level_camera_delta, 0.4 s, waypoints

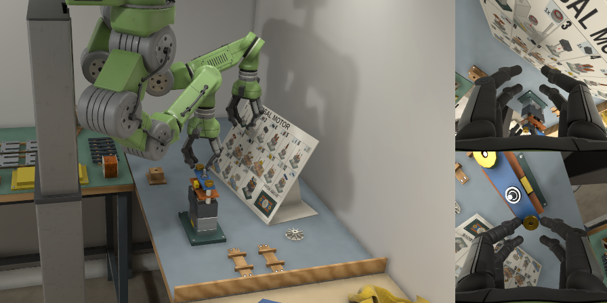R -30 715 1471, -1 100 -1, -98 0 21, 29, tips 19 -23 147, 18 23 147, -18 23 147, -18 -22 147. L 98 663 1687, 0 100 0, 90 0 -45, 30, tips 19 23 147, 18 -23 147, -18 -23 147, -18 23 147. Base. Camera 1703, 3 42 91, 100 -7 0

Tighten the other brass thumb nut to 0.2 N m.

R500501501500500500490t500505500i500495500m500495500r500506500 L500500500500500500499i500500500m500500500r500500500
